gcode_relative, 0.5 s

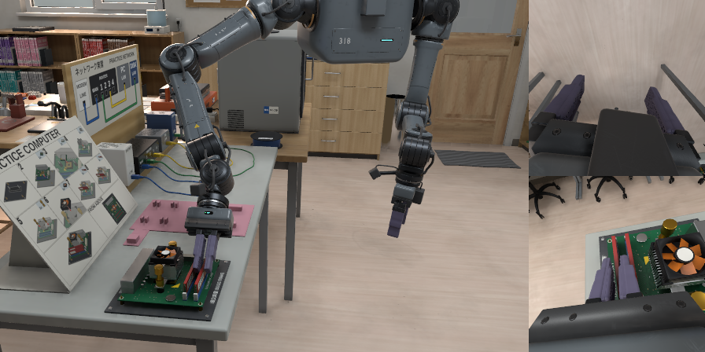R 553 -559 837, 74 -28 -62, -36 -93 0, 13. L 390 -17 779, 1 -12 -99, 77 -63 9, 94. Base. Camera 1375 -647 1360, -90 24 -37, 25 97 1

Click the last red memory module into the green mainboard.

T1 G91 G1 X-26.9 Y14.0 Z53.6 A0.1 B0.6 C-0.1 S12.7
